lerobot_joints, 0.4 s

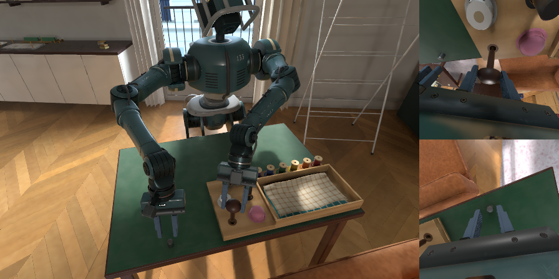R joints 94 36 -106 58 -89 66 32, 655 -322 71, 28 -5 -96, -14 -99 1, 32. L joints 97 -12 -113 44 98 -50 31, 640 -126 102, 46 -25 -85, 47 88 -1, 45. Torso joints 287. Base. Camera 1037 -274 666, -78 16 -61, 23 97 -3
{"right_j1.pos": 94.2, "right_j2.pos": 36.2, "right_j3.pos": -106.0, "right_j4.pos": 58.0, "right_j5.pos": -89.3, "right_j6.pos": 66.2, "right_j7.pos": 31.5, "right_grip.pos": 29, "left_j1.pos": 97.1, "left_j2.pos": -11.8, "left_j3.pos": -113.3, "left_j4.pos": 43.8, "left_j5.pos": 97.7, "left_j6.pos": -50.1, "left_j7.pos": 30.8, "left_grip.pos": 41, "t1.pos": 287.3, "forward.pos": 0.0, "left.pos": 0.0, "turn_left.pos": 0.0}

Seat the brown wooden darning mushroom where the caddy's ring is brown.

{"right_j1.pos": 94.2, "right_j2.pos": 36.2, "right_j3.pos": -106.0, "right_j4.pos": 58.1, "right_j5.pos": -89.3, "right_j6.pos": 66.2, "right_j7.pos": 31.5, "right_grip.pos": 29, "left_j1.pos": 95.9, "left_j2.pos": -12.5, "left_j3.pos": -113.2, "left_j4.pos": 42.0, "left_j5.pos": 97.5, "left_j6.pos": -49.9, "left_j7.pos": 29.8, "left_grip.pos": 36, "t1.pos": 287.3, "forward.pos": 0.1, "left.pos": -0.1, "turn_left.pos": 0.0}
